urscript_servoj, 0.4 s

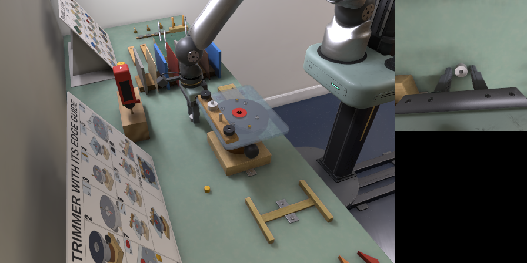R joints -8 48 -6 90 6 42 -1, 613 42 19, 0 0 -100, 0 -100 0, 38. Torso joints 525. Base. Camera 837 805 641, -22 -72 -66, -94 33 -5
servoj([-0.1394, 0.8314, -0.0971, 1.5793, 0.1105, 0.7369, -0.0088])
rq_move(167)
set_torso([0.525])
set_base([0.000, 0.000, 0.0000])

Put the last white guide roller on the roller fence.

servoj([-0.1389, 0.8370, -0.0964, 1.5796, 0.1109, 0.7301, -0.0089])
set_base([0.000, 0.000, -0.0002])
